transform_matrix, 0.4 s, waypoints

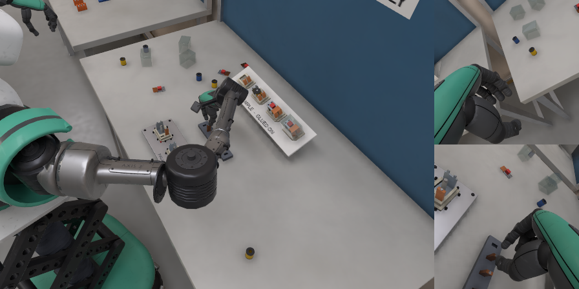R 525 -225 62, 0 0 -100, 33 94 0, 4, tips 15 33 124, 16 61 126, 6 43 74, -10 40 66, -21 39 59. L 377 412 185, 1 0 -100, -97 26 -1, 39, tips 15 -20 124, 21 -74 125, 4 -74 125, -12 -75 122, -28 -77 109. Base. Camera -35 -720 846, 49 40 -77, 65 -76 2
right matrix: -0.944 0.329 0.001 0.525 0.329 0.944 0.000 -0.225 -0.001 0.000 -1.000 0.062; gripper: 0.004; thumb: 0.015 0.033 0.124; index: 0.016 0.061 0.126; middle: 0.006 0.043 0.074; ring: -0.010 0.040 0.066; little: -0.021 0.039 0.059
left matrix: -0.260 -0.966 0.007 0.377 -0.966 0.260 0.001 0.412 -0.003 -0.006 -1.000 0.185; gripper: 0.039; thumb: 0.015 -0.020 0.124; index: 0.021 -0.074 0.125; middle: 0.004 -0.074 0.125; ring: -0.012 -0.075 0.122; little: -0.028 -0.077 0.109
base: 0.000 0.000 0.000

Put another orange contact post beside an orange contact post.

right matrix: -0.944 0.329 0.001 0.523 0.329 0.944 0.000 -0.228 -0.001 0.000 -1.000 0.038; thumb: 0.015 0.034 0.124; index: 0.015 0.061 0.126
left matrix: -0.260 -0.966 0.007 0.376 -0.966 0.260 0.001 0.412 -0.003 -0.006 -1.000 0.186; gripper: 0.040; thumb: 0.015 -0.019 0.124; middle: 0.004 -0.075 0.125; little: -0.027 -0.077 0.109
